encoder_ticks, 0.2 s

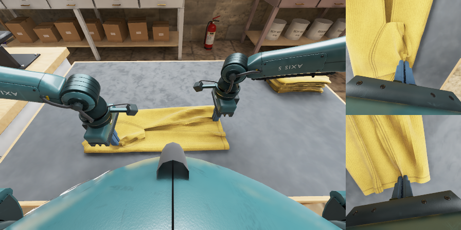R joints 104 38 -120 109 -86 66 -23, 424 -161 860, 0 0 -100, 100 0 0, 2. L joints 108 51 -123 134 -94 69 -9, 318 187 872, 0 0 -100, -100 -1 0, 2. Torso joints 360. Base. Head 0 52. Camera 104 0 1281, 62 0 -79, 0 -100 0
3234,2483,679,3291,1069,2802,1791,2,3279,2627,653,3567,977,2832,1940,2,360,0,0,2048,2048,2638

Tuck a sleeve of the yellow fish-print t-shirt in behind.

3236,2483,680,3290,1072,2805,1789,0,3283,2629,656,3568,983,2836,1938,0,360,0,0,2048,2048,2638
